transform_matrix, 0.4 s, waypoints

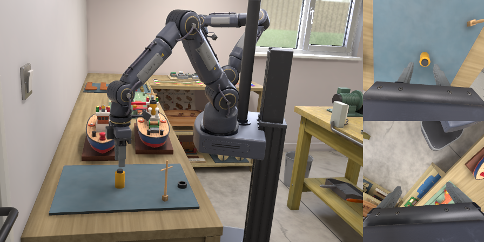R 227 -420 325, 0 1 -100, 43 90 1, 110. L 356 544 104, 0 -1 -100, -52 86 -1, 48. Base. Camera 4 1571 563, 15 -95 -28, -98 -17 6
right matrix: -0.904 0.428 0.002 0.227 0.428 0.904 0.006 -0.420 0.000 0.006 -1.000 0.325; gripper: 0.110
left matrix: -0.856 -0.516 0.001 0.356 -0.516 0.856 -0.007 0.544 0.002 -0.007 -1.000 0.104; gripper: 0.048
base: 0.000 0.000 0.000

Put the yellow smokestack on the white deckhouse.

right matrix: -0.904 0.428 0.002 0.228 0.428 0.904 0.006 -0.420 0.000 0.006 -1.000 0.325
left matrix: -0.854 -0.520 0.000 0.355 -0.520 0.854 -0.001 0.547 0.001 0.000 -1.000 0.049
